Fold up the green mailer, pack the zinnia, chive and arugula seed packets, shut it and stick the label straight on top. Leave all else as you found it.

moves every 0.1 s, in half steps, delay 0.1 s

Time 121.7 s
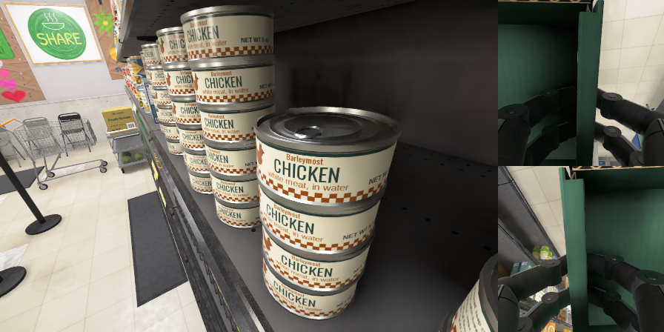C527 R712628652521582446594499534004t518489644i518509643m482510644r482490644e672628735 L768629673520582447594500535005t518512644i518491645m482491643r482511645e751626764

B536505501
B534505500
B531505500
B528505500
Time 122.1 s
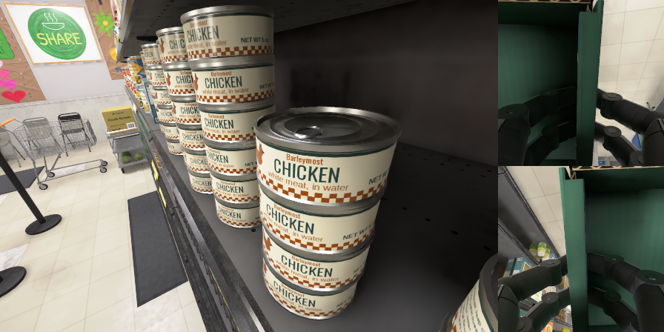C527 R720628639521582446594499534004t518489644i518509643m482510644r482490644e679628722 L776629660521582447593500536005t518512644i518491645m482491643r482511645e758626752

B525504500
B522503500
B519503501
B516502501
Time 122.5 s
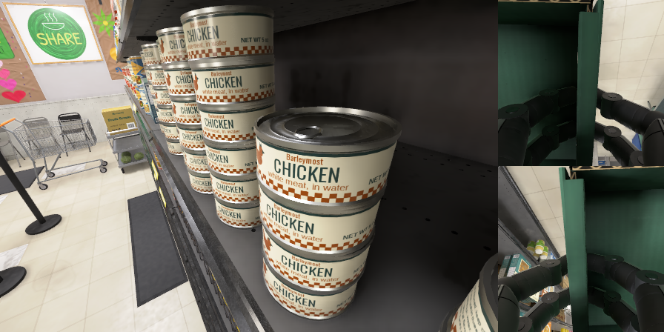C527 R725628630521582446594499534004t518489644i518509643m482510644r482490644e684628714 L781629651521582447593500536005t518512644i518491645m482491643r482511645e763626743

B514502500
B511502500
B508502500
hold
